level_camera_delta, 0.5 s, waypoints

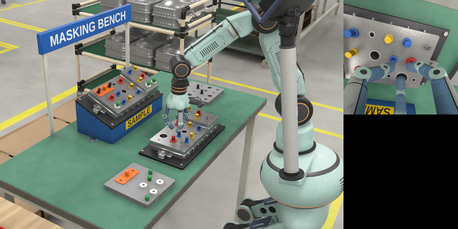R 51 846 1508, 0 100 -2, -75 -1 -67, 24, tips 0 -20 147, 18 10 146, -17 10 146. Base. Camera 949, 2 46 89, 100 -4 0

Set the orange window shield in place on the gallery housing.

R380492340502464500502t500499500i501501500m499500500 B500500500
